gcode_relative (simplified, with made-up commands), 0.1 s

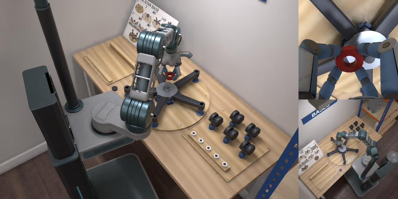R 469 174 123, 1 1 -100, -97 -25 -2, 45, tips 0 -31 157, 36 0 157, 0 33 157, -31 0 157. Base. Camera -83 -820 1130, 27 63 -73, 91 -41 -1

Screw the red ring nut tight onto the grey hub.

G91 G1 X-9.0 Y-8.8 Z-1.5 A0.2 B0.2 C1.2 S30.5
